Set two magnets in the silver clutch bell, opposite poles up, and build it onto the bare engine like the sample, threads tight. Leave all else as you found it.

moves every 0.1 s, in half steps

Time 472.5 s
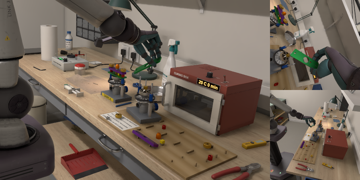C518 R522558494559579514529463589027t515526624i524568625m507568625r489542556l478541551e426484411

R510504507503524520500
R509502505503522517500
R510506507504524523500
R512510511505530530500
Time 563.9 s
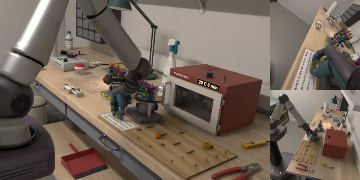C518 R493615503500600500455500589024t515526624i524566625m507565625r490540566l478539560e458498451

Rt500503500i500496500m500495500
Rt500503500i500496500m500495500
Rt500498500i500496500m500500499
Ri500496500
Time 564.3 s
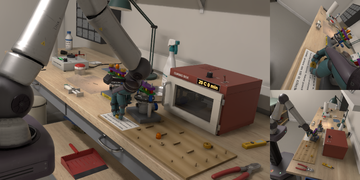C518 R493615503500600500455500589021t515526624i524561625m507562625r490540566l478539560e458498451

Ri500495500
Rt500502500i499500500
Rt500507499i499499499m499497500r500500499l501500499
R500496497t500508499r500500497l501500497
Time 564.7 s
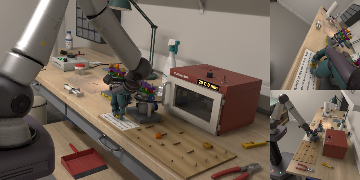C518 R493615503500600500455500589019t515527624i523560625m506562625r490540565l479539559e458498451

R500484497t500505499
R499468499t501505499i500497499r500500497l500500497
R499444499t501506499i500496499m500497499r500500497
R500424500m500497498r500500497l500500498
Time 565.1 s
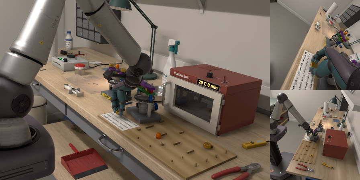C518 R493610503500600500455500589018t515528624i524560625m506562625r490540561l479539556e456496449

R509398505t501508498i499495499m500495498r500500497l501501498e458472469
R520378516500496500500r500500497l501501498e461478474
R539370537500482500500l500501498
R558374555500466500500r499501498l500501498
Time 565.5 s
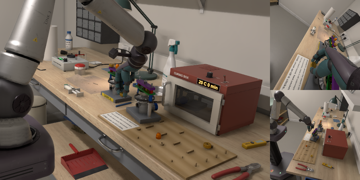C518 R496594506500600500453500588018t515528624i524560625m506561625r491540558l479540553e450493445

R569388564500456500500t501509498i499495498
R573402566500456500500t501511497i499494498m500495498l500501499
R561422557500462500500r500501499l500501499
R551442545500468500500
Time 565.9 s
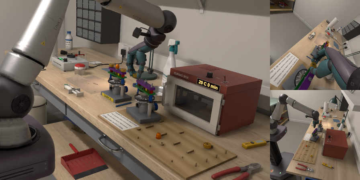C518 R508576517500600500432500573017t515528624i524559625m506561625r490541557l478542551e458498451

R536464531r500501499
R525482520
R512494511500496500500
hold
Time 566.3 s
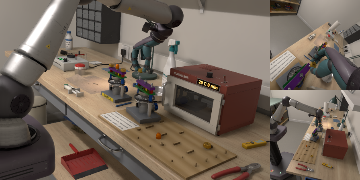C518 R512573521500600500427500569017t515528624i524559625m506561625r490542556l478542551e464503455

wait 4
R500498497
hold
hold
R497506497
R494514497501500499500
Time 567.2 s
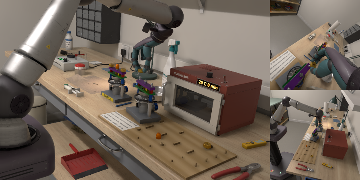C518 R512574521500600500427500569017t515528624i524559625m506561625r490542556l478542551e464503456

R493518499
R496516499500500497500
hold
hold
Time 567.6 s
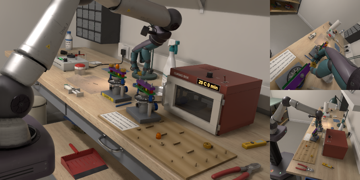C518 R511576521501600500427501569017t515528624i524559625m506561625r490542556l478542551e464503456

hold
hold
R498504496
R498508496
R498510496
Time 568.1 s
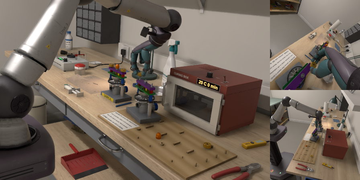C518 R511577521501600500427501569017t515528624i524559625m506561625r490542556l478542551e464503456

R498510496
R498508496
hold
hold
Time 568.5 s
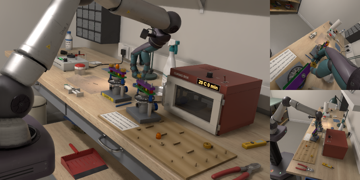C518 R511579521501600500427501569017t515528624i524559625m506561625r490542556l478542551e464503456

hold
hold
R500504497
R500508497500502500500
R501510499500520500500e487494502
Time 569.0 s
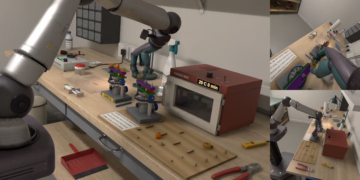C518 R511579521501600499428501569017t515528624i524559625m506561625r490542556l478542551e464504456

R500506500500540500500e471482492
R500500500501566499500
R500500500501584499500
R501500499501598499500
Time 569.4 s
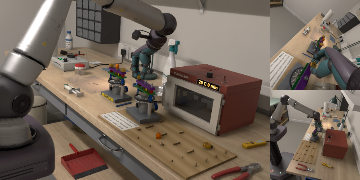C518 R511580522501600499451501587017t514528624i524559625m506560625r490542556l478542551e458499454

R501500499500604500500
R501500499500604500500e421464476
R501500499501600499500
R503498497501592499500
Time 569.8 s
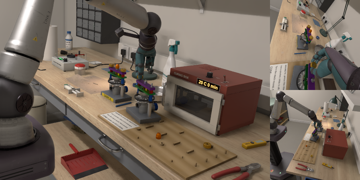C518 R511580522500600498505502600017t514528624i524558625m506560625r490542556l478542551e446493449

R503498497501584499500
R503500497501576499500
R501498496501568499500
R500498497501562499500e440508526
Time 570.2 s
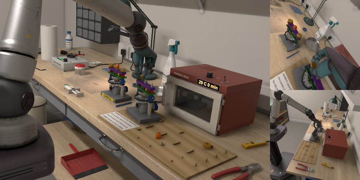C518 R512580522500600499547501588017t514528624i524559625m506560625r490542556l478542551e437492449

R500500497500558500500
R500500497500554500500
R501500496500550500500
R501500496500550500500
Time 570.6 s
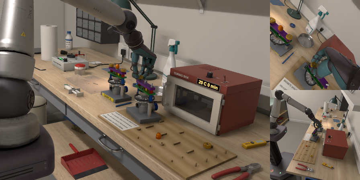C518 R512580522499600499571501570017t514528624i524559625m506560625r490542556l478542551e428494454

R501500496499548499500
R500498497499550499500
R500498497499552499500
R500500497500556500500
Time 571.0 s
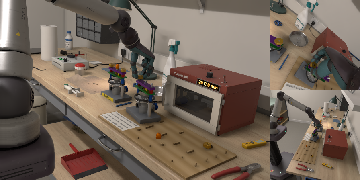C518 R512580522500600499588501548017t514528624i524559625m506560625r490542556l478542551e418499462

R501500496500562500500e437572576
R501500496500572500500
R501500496500584500500
R501500496500598500500
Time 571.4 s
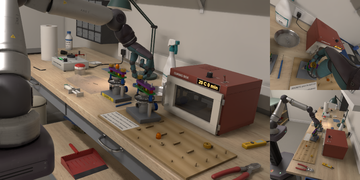C518 R512580522499600500599501513017t514528624i524559625m506560625r490542556l478542551e409512474

R500500494499610499500
R500500494499618499500
R500500494499620499500e552606576
R500500494499618501500t503512498m500495498r500501499
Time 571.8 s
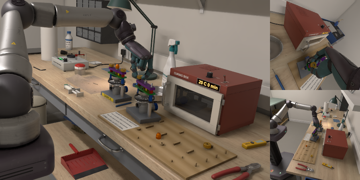C518 R512580521499600500588501453017t514528624i524559625m506560625r490542556l478542551e410529488

R498500493499614501500
R498500493499602501500
R498500493499584501500
R498500496499556501500
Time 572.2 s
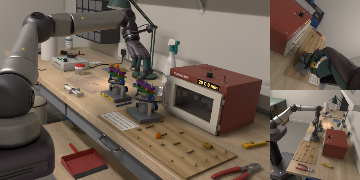C518 R512580521500600500549500413017t514528624i524559625m506561625r490543556l478542551e423538494

Rt503509498i499496499m500496498
Rt501503500i500499500m500499500
R498500496501504501500t500499500i500501500m500501500
Rt500497500i500503500m500503500
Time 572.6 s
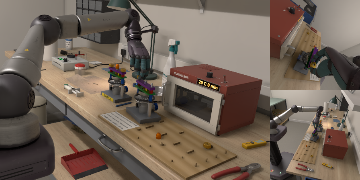C518 R512580521499600500537500407019t514527625i524560625m506561625r490543556l478542551e428539495

Rt500495500i500505500m500505500
Rt500495500i500509500m500507500r500498504l501498502
R500498497t500499500i500507500r500499503l501497503
Rr500498506l500499504
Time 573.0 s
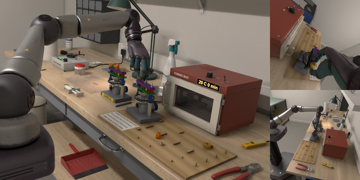C518 R512580521499600500537501407031t514522625i524568625m506568625r490541558l479540553e427539495

Rt501502500r500499504l500499503
hold
Rr500500502l500500502
Rr500500502l500500502
Rr500500502
Rr500500502l501500502
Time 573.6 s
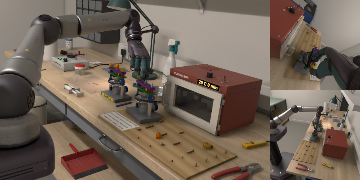C518 R512580521499600500537501407030t515524625i524569625m506569625r490540565l478539558e428539495

Rr500500502
R500498497500496500500
R500498497501474499500l500500501e470500500
R500498497500444497500
R500498497500410497500
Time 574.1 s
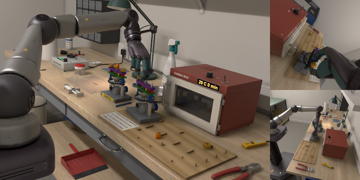C518 R512580521499600500548501412030t515524625i524569625m506569625r490540566l479539559e424539494

R499496499500386497500
R499498499500370497500e401424442
R499498499500362497500
R500500497500362497500
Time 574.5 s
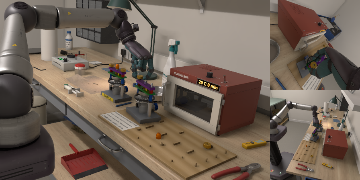C518 R512580521499600501591501460030t515524625i524569625m506569625r490540566l479539560e409528487

R500500497500364497500
R497500497500376497500
R497500497501390496500
R496498499501404496500e579398396
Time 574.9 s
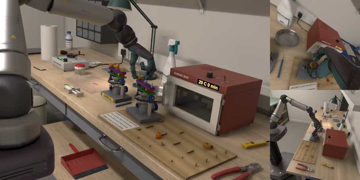C518 R512581521499600500596502528030t515524625i524569625m506569625r490540566l479539560e412506469

R497496500503416497500
R497494500501424499500
R497494497501428499500
R497494497501426499500
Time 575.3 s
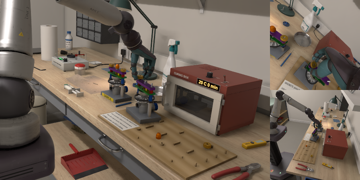C518 R512581522499600499575501566030t515524625i524569625m506569625r490540566l479539560e426495455

R497494497503420500500
R499494499503412500500e585488459
R499494499503400500500
R499494499503386500500
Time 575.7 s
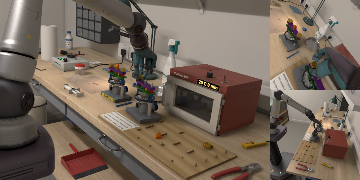C518 R512581522499600499537501593030t515524625i524569625m506569625r490540566l479539560e440492448

R498496496503374500500
R498496496503364500500e601542532
R498498493504362501500
R498498493503374503500
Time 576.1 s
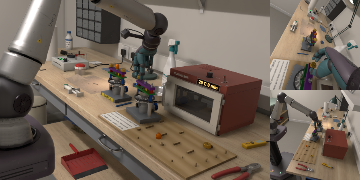C518 R511580522501600499468501595030t515524625i524569625m506569625r490540566l479539560e455497451

R500500492500394503500t500506500i500495500m500496501
R500500492500430503500
Rt500503500i500495500m500495500
Rt500500499i500495500m500494499
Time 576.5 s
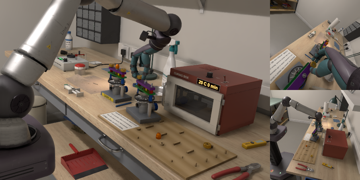C518 R511580521500600500429500570022t516527625i524564625m506565626r490540566l479539560e465503455

R497500497500494500500i500495500m500494500
Ri500495500m500498500
Ri500494500m500501500
Ri499499500m500498499
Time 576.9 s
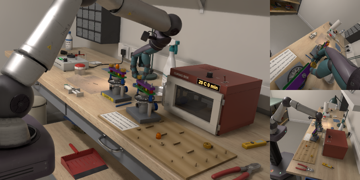C518 R511580521500600500427500569020t515526624i525559626m506562626r490540566l479539560e465504456

Rt500506499i499498499m500496499r500500499l500500499
Rt500508498i499497498m500495498r500500497l501500497
Rm500496499
Ri499496499m500496499r500500497l501500497
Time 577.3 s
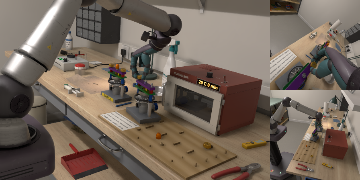C518 R511580521500600500427500569018t515527624i524559625m506561626r490540563l479539557e465504456

Rt501507499m500495499r500500497
Rr500500497l500500498
Rr500500497l500500498
Rt501508499m499495498l500501498
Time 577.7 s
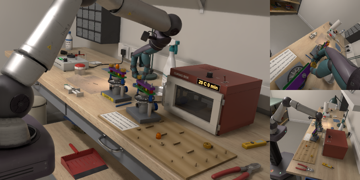C518 R511580521500600500427500569018t515527624i524559626m507561626r491540560l479539554e465504456

Rt501508498r500501498l500501498
R501498496500504500500
R500498497500520500500t501509498r499501498l500501498
R501498499500542500500i499495498
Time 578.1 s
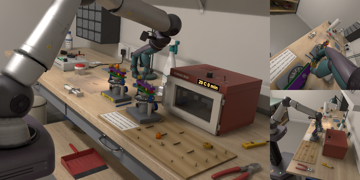C518 R511580521500600500431500572017t515528624i524559626m506561626r490541557l479541552e465503456

R501498499500566500500r500501499l500501499e453468480
R501498499500584500500r500501499
R501498499500598500500t500509498r500501499
R501498499500604500500m500495498r500501499
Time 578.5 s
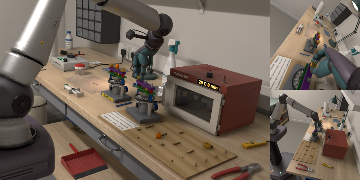C518 R511580522499600499470500595017t515527624i524559625m506560626r490542556l478541551e456498452

R503498497501606499500t500510498r500501499
R503498497501602499500
R501498496501594499500e426478488
R501498496501586499500
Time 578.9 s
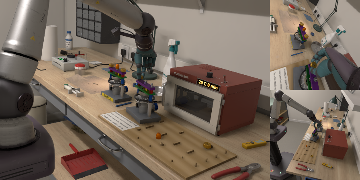C518 R511580522499600499518501598017t515528624i524559625m506561626r490543556l478541551e445492447

R503498497501576499500
R503498497501568499500
R503498497501562499500
R501498496501558499500
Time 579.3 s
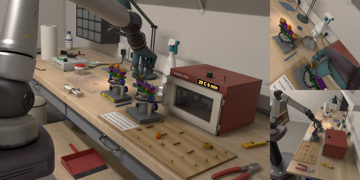C518 R512580522500600500558500581017t515528624i524559625m506561626r490543556l478541551e435492449

R501498496500554500500
R501498496500552500500
R501498496500550500500
R501498496500548500500e435534557
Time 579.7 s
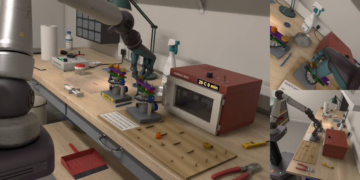C518 R512580522499600500579500562017t515528624i524559625m506561626r490543556l478541551e426494455

R501498496500550500500
R501498496500550500500
R501498496500554497500
R500498497500560497500
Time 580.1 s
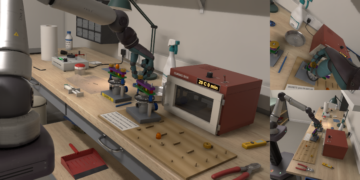C518 R512580521500600500593500537017t515528624i524559625m506560626r490543556l478541551e416501464

R501498496499570499500
R501498496500582500500
R501498496500596500500
R500498494500608500500
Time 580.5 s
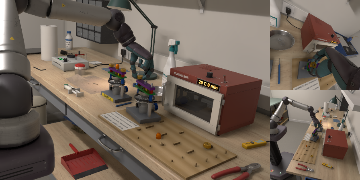C518 R512580521500600500600500492017t515527625i524559625m506560626r490543556l478541551e407515477

R500498494500616500500
R500500494499620499500e548608578
R500500494499620499500
R500500494499616499500
